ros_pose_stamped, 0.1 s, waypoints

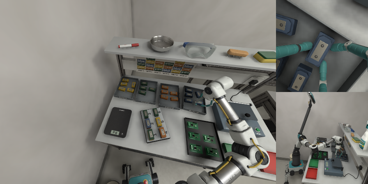R 595 -599 24, 6 -11 -99, -90 43 -10, 37, tips 0 -27 199, 19 14 198, -20 14 199. Base. Camera 312 -22 737, 56 -9 -82, -16 -99 -1
pose: {position: {x: 0.5945, y: -0.5991, z: 0.0241}, orientation: {x: 0.532, y: -0.844, z: 0.063, w: 0.001}}
gripper: {position: 0.0372}
thumb: {thumb_x: 0.0000, thumb_y: -0.0272, thumb_z: 0.1990}
index: {index_x: 0.0187, index_y: 0.0136, index_z: 0.1980}
middle: {middle_x: -0.0202, middle_y: 0.0143, middle_z: 0.1986}
base: {forward: 0.0000, left: 0.0000, turn_left: 0.000}

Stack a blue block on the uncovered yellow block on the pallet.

pose: {position: {x: 0.5846, y: -0.5367, z: 0.0641}, orientation: {x: 0.449, y: -0.891, z: 0.061, w: 0.007}}
gripper: {position: 0.0227}
thumb: {thumb_x: 0.0000, thumb_y: -0.0206, thumb_z: 0.1975}
index: {index_x: 0.0167, index_y: 0.0096, index_z: 0.1981}
middle: {middle_x: -0.0168, middle_y: 0.0099, middle_z: 0.1975}
base: {forward: 0.0000, left: -0.0003, turn_left: 0.000}
